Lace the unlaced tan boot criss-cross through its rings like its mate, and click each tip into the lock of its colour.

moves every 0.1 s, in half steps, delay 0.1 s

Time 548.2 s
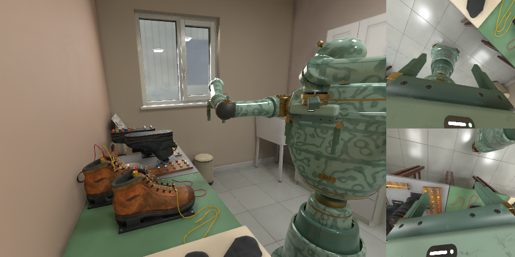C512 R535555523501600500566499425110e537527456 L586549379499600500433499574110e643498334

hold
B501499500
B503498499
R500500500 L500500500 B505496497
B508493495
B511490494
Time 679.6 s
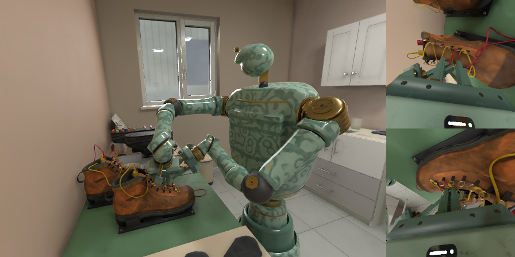C512 R470597417496590544401504484004e474523461 L471592423418551472551586508015e547579375

L483510493
L482512494497498501500
L483512493497498501500
L487510495
hold
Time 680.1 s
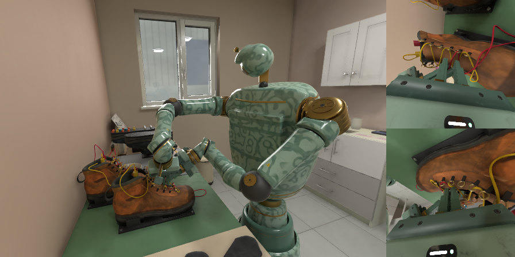C512 R470597417496590544401504484004e474523461 L467595421419550470551586507015e546577375

L498502499
hold
L500498500498500499485
L502498501
hold
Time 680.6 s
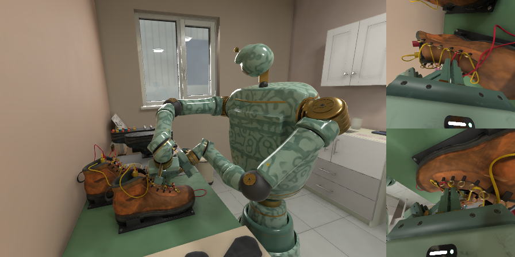C512 R470597417496590544401504484004e474523461 L466596421419551469551586506004e546577375

R502500501
R502500501500500500510
hold
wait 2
R503496495
R505490484
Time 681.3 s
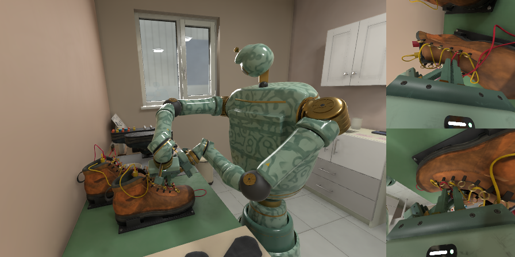C512 R470597417496590544401504484014e474523461 L467596421419551469551586506004e546577375

R510488471501496498500 L498500499502498501500
R513492459501492494500 L492502498502496501500
R505494456500490493500 L485504498502496501500
R487492467500492496500 L479506497502494501500
R476490479499496497514 L479506497503494499500e489486507
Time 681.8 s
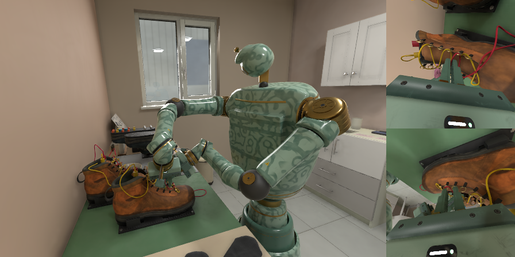C512 R471595408498590544403508479014e480523451 L464596420420550468551586509004e544576377

R474488485 L481506496503496499500
R478490490 L485504494502498501500
R485494494 L490504494
R490496497 L493502496
hold
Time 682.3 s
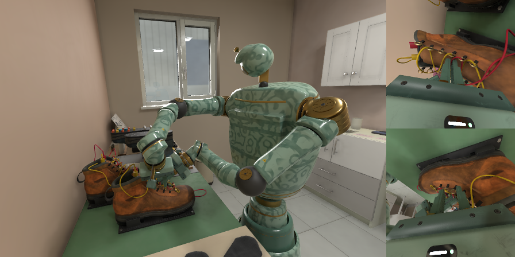C512 R466594405498590544403509478028e482523448 L460598419421551466550586511004e543574377

hold
hold
R500506504500502500486 L501500491
R498514508 L501500482
R497520510500502500500 L502502478
R497520510502504501500 L502502473
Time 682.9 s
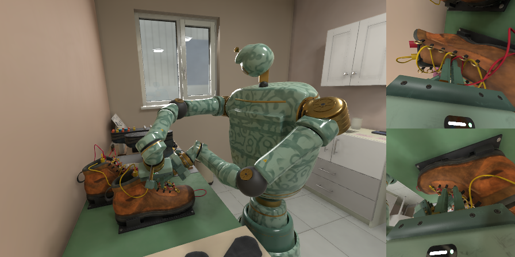C512 R465595405498590544403509479014e481524449 L460598418420551467550586511004e543574376

R497520510 L503504472
R498518508500504500500 L500504472
R498510503 L500504481
R499504502
R500500500
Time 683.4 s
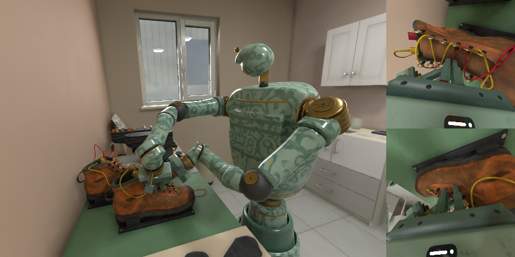C512 R464599408500590544402509482014e480527450 L461598413420551467550586511004e545574371

R500500500500500500486
hold
hold
hold
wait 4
L498504496500498500510
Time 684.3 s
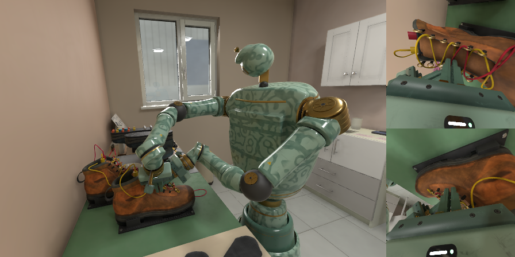C512 R465600408500590544402509482004e480527450 L461598413420551467550586511004e545574371

L498504496500498500508
hold
hold
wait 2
R501498491496500502500
R503496476491502504500
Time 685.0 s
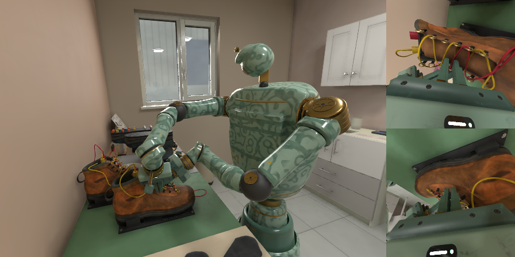C512 R464600408499590544402508482004e480527450 L461597413420550466549586511011e545574371

R505494464485504503500 L505506499
R507494453480506502500 L515500502
R508488451474508505500e491508511 L522492506
R511476453467512508500e481500533 L524484510
R511454462458514508500 L523484512
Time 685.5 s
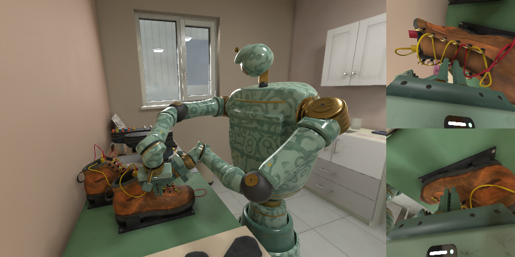C512 R466598399498595531401503486004e480527450 L463597413421551466550586512012e546576372

R510428471448516509500 L522486510
R508404479443518510500 L520486509
R506388485444520509500 L520486509e503504502
R503380490447518508500 L518490506
R501378494448518509500
